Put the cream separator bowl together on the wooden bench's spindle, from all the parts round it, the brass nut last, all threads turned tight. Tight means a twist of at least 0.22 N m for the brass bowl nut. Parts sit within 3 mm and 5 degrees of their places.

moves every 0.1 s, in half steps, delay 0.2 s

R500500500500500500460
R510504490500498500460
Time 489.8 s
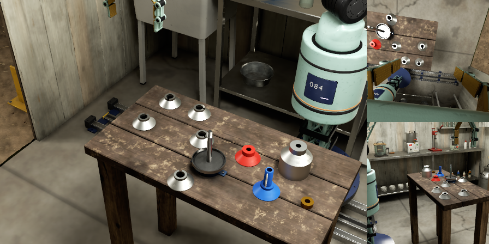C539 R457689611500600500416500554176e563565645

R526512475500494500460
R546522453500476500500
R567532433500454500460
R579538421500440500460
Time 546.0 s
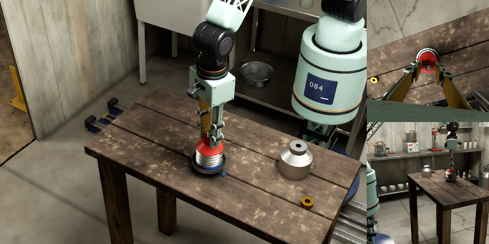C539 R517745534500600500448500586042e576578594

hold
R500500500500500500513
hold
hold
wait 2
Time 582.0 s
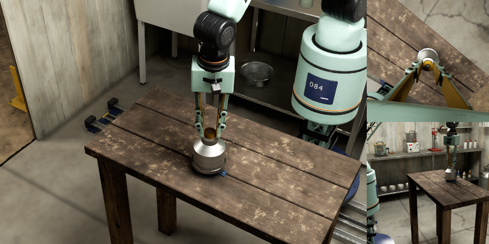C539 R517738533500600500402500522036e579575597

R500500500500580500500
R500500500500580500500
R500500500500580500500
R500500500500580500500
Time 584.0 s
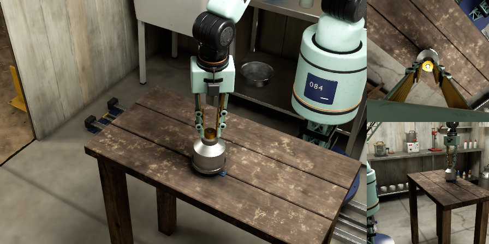C539 R517738534500600500599500487036e578575597

R502500500500546500500
hold
R500500500500502500500
hold
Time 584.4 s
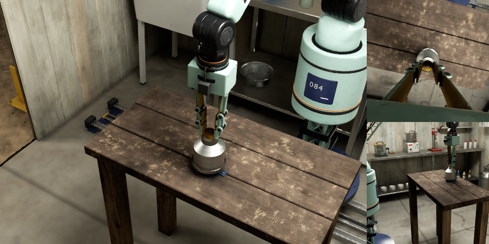C539 R517738534500600500588500453036e578575597

R500500500500500500510
R502500500500500500509
hold
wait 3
R498500500500494500500
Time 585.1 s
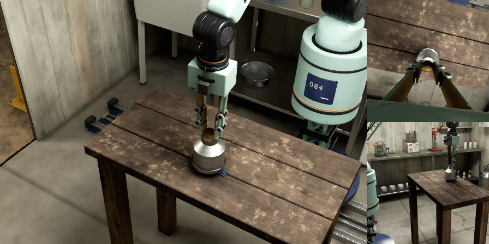C539 R518738534500600500588500453045e578575597

R498500500500466500500
R500500500500436500500
R500500500500422500500
R500500500500420500500
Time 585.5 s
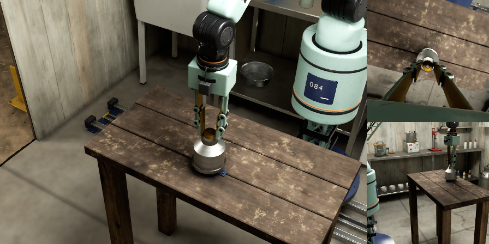C539 R517738534500600500593500463045e578575597

R500500500500418500500
R500500500500420500500
R500500500500420500500
R500500500500420500500
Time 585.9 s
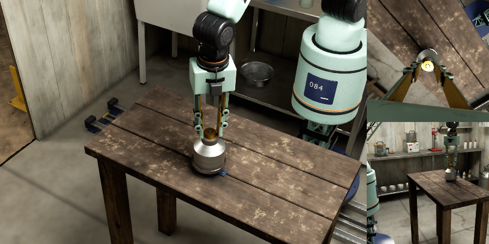C539 R517738534500600500595500530045e578575597

R500500500500420500500
R500500500500422500500
R500500500500420500500
R500500500500420500500
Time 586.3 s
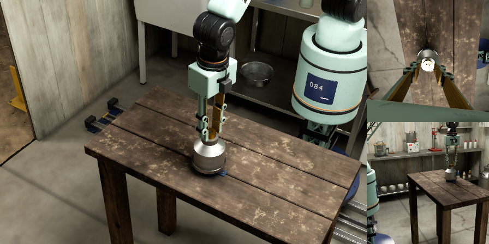C539 R517738534500600500567500574045e578575597

R500500500500420500500
R500500500500420500500
R500500500500420500500
R500500500500422500500
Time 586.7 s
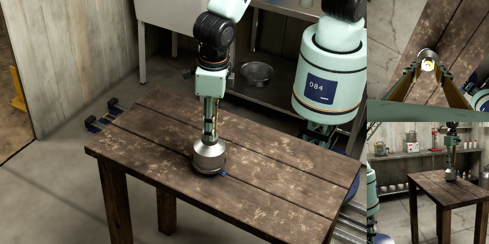C539 R517738533500600500505500600045e578575597

R500500500500422500500
R500500500500420500500
R500500500500420500500
R500500500500420500500
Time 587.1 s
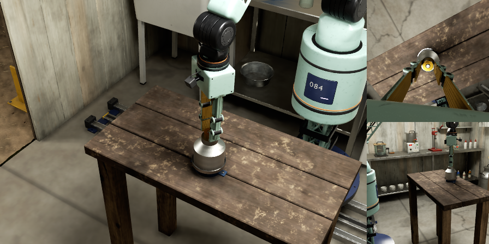C539 R517738533500600500447500585045e579575597

R500500500500420500500
R500500500500420500500
R500500500500420500500
R500500500500420500500
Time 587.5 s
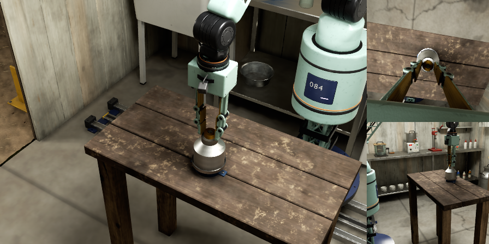C539 R517738533500600500408500539045e578575597

R500500500500422500500
R500500500500422500500
R500500500500420500500
R500500500500420500500
